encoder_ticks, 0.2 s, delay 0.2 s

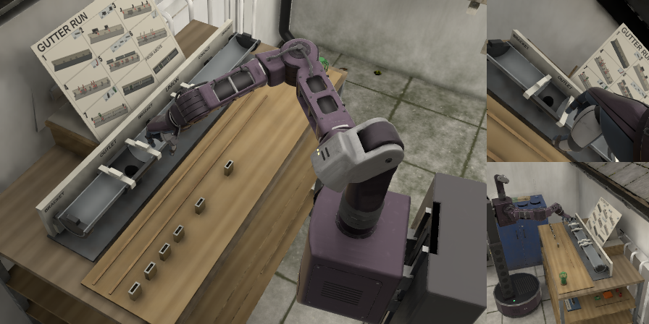R joints 109 60 -114 110 61 -64 70, 534 -257 167, 0 0 -100, 98 -21 0, 27, tips 12 11 104, 13 66 105, 6 37 62, -8 34 56, -18 33 50. Torso joints 680. Base. Camera 102 521 1116, 18 -63 -75, -96 -29 2
3289,2735,752,3301,2744,1322,2850,27,12,11,104,13,66,105,6,37,62,-8,34,56,-18,33,50,680,0,0,2048

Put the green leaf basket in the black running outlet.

3317,2943,760,3358,2765,1331,2682,28,13,12,104,13,67,105,6,37,62,-8,34,56,-17,33,50,680,0,0,2048
